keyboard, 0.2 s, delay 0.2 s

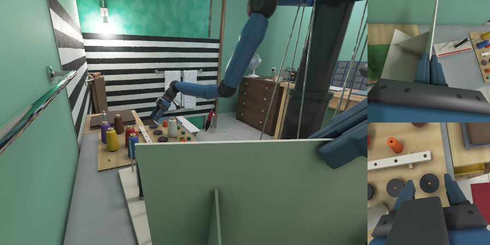R -172 369 1051, -56 79 -25, -41 0 91, 64. L 152 90 168, -72 69 10, -4 -18 98, 7. Base. Camera 443, 1 36 93, 100 -2 0

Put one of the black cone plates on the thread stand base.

R> a4 f18 s3 L> x7
